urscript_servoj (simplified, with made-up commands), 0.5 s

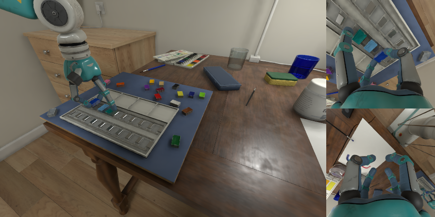R joints 71 77 -58 134 97 -90 -18, 336 -271 209, 0 1 -100, 0 100 1, 34, tips 0 -24 123, 24 0 123, 0 24 123, -24 0 123. L joints 49 83 -71 119 -103 66 -128, 355 386 39, 0 -1 -100, -100 -4 0, 24, tips 0 19 122, 75 0 122, 0 -19 122, -79 0 120. Torso joints 419. Base. Head 29 37. Camera 153 42 266, 70 39 -60, 48 -87 0
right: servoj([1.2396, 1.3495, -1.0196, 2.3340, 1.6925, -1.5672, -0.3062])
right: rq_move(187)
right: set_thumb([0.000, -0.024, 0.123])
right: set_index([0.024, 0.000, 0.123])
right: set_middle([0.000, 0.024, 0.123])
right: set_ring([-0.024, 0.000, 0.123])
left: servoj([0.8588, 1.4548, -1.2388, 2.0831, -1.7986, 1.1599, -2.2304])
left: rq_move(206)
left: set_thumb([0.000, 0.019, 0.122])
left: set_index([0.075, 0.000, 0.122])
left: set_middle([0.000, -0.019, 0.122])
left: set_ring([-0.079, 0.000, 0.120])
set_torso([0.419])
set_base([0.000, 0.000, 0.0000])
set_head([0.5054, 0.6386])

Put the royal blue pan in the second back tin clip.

right: set_index([0.024, 0.000, 0.124])
right: set_middle([0.000, 0.024, 0.124])
right: set_ring([-0.024, 0.000, 0.124])
left: servoj([0.8507, 1.4285, -1.2458, 2.0657, -1.8206, 1.1566, -2.2211])
left: rq_move(236)
left: set_thumb([0.000, 0.011, 0.119])
left: set_middle([0.000, -0.007, 0.117])
left: set_ring([-0.076, 0.000, 0.121])
set_base([0.000, 0.000, 0.0001])
set_head([0.5081, 0.6377])
